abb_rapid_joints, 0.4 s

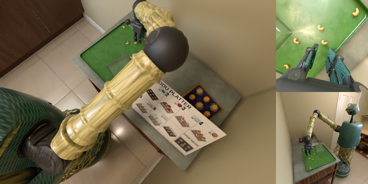R joints 129 26 29 95 130 53 -53, 802 -226 85, 1 0 -100, 100 -2 1, 34. Torso joints 599. Base. Camera 225 -447 930, 27 8 -96, 42 -91 4
MoveAbsJ [129.3,26.1,28.6,95.1,129.6,53.3,-53.2], vmax, fine, tool0;
g_MoveTo 33.8;
Set_torso [599.2];
Set_base [0.0,0.0,0.0];

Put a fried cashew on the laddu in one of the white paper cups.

MoveAbsJ [127.0,25.3,28.9,94.4,128.8,51.3,-52.2], vmax, fine, tool0;
